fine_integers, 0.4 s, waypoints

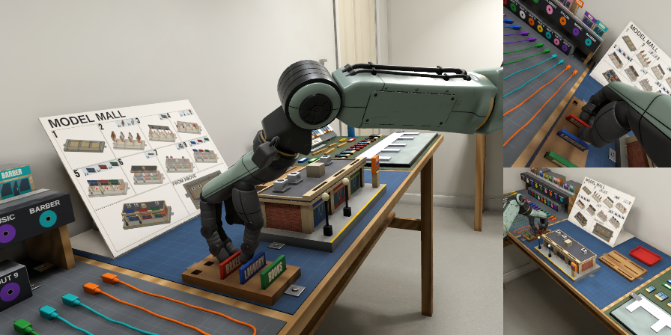R 691 163 38, 2 -1 -100, 94 -34 3, 13, tips 19 40 149, 31 72 150, 8 72 150, -13 48 80. Base. Camera 523 670 281, 24 -95 -21, -97 -23 -10
69148,16346,3751,25557,17863,215,1322,1940,3978,14885,3092,7217,14962,776,7202,14997,-1319,4807,8019,0,0,0

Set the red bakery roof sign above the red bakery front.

69136,16335,3762,25560,17859,218,105,1949,4682,14891,3096,6696,14971,776,6502,15007,-1321,4806,8030,-1,0,-4
